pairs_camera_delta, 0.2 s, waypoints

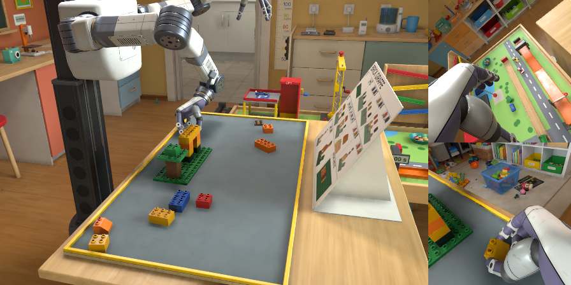R -80 -28 1289, 14 93 -33, -98 9 -17, 15, tips 15 25 124, 15 66 125, 7 45 63, -10 43 56, -22 42 50. L 157 -506 1585, 1 91 40, -97 -9 24, 96, tips 15 12 123, 21 -106 124, 4 -106 125, -13 -107 122, -28 -104 102. Camera 517, -1 -91 -40

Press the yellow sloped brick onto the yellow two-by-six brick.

R: position x=+0 y=+0 z=+0 rotation rx=+0.1 ry=-0.1 rz=+0.0 grip=-2 thumb thumb_x=+0 thumb_y=-1 thumb_z=+0 index index_x=+0 index_y=+1 index_z=+0 middle middle_x=+0 middle_y=+0 middle_z=+0 ring ring_x=+0 ring_y=+0 ring_z=+0 little little_x=+0 little_y=+0 little_z=+0 | L: position x=+0 y=+1 z=+1
